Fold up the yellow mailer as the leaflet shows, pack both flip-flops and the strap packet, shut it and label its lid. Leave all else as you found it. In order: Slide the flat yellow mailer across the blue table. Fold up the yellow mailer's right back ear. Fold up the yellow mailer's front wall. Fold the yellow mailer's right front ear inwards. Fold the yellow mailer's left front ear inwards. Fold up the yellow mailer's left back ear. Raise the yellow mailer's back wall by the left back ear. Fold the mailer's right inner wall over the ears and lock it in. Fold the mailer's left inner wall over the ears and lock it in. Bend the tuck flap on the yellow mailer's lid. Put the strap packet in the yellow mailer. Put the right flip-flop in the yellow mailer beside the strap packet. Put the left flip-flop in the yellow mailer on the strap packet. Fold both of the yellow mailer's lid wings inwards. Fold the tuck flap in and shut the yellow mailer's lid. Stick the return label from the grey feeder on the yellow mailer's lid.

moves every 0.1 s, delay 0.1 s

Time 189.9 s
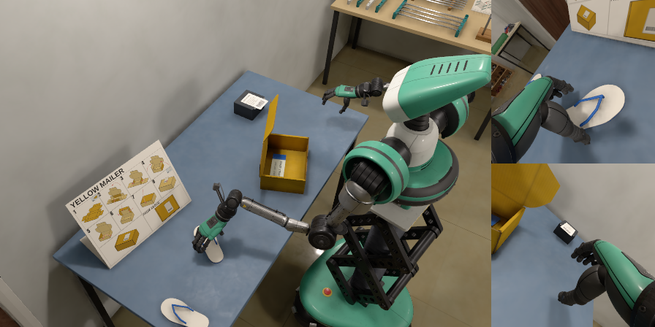C548 R601832636468594513413465534073t515503624i521591625m504590625r487591622l473592608e718779598 L467859473498600501585501553090t515505625i521401626m504398625r487399621l473403606e570824459

L501517500t500497500i500503500m500504500r500506500l499505502
L501515500500498500500i500504500m500505500r500506500l499505502
L500509500t500497500i500504500m500505500r500506500l499506501
Lm500505500r500506500l500504500
Lt500498500i500503500m500505500r500506500l500501499
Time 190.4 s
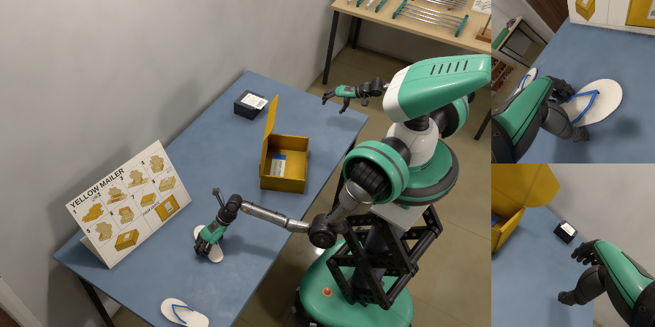C548 R601832636468594513413465534073t515503624i521591625m504590625r488591622l473592608e718779598 L467865473498600501583501556080t515500625i521407626m504403625r487408621l473416611e570824460

L501501500500500500500t500498500i500503500m500505500r500506500l499498499
Lt500498499i500503499m500505500r500506500l499497498
Lt500498499i500503499m500505500r500506500l499497498
Lt500497500i500504500m500505500r500505500l499492498
Lt500494500i500506500m500505500r500505500
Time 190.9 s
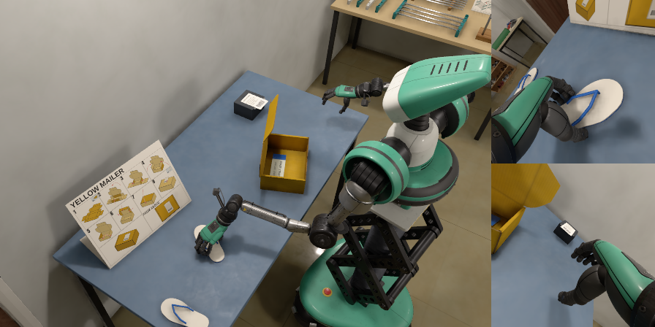C548 R601832636468594513413465534073t515503624i521591625m504590625r487591622l473592608e718779598 L467865473498600501583501555071t515497624i521413625m504409625r487418621l473414610e571824460

Li500506500m500505500r500505500
Lt499500500i500505500m500505500r500500501
Lt500501500i500500501m500505500r500499500
Lm500505500
Li500499500m500505500
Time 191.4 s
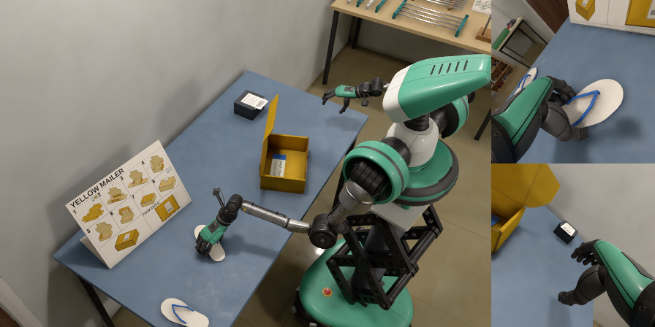C548 R601832636468594513413465534073t515503624i521591625m504590625r487591622l473592608e718779598 L467865473498600501583501555066t515497624i521416626m504417625r487418621l472410609e571824460

Lm500505500
Lm500505500
Lt500493500i500502500m500499500r500501500
Lt500487500i500504500m501500500
Lt500482500i500507500m500502500r500502500
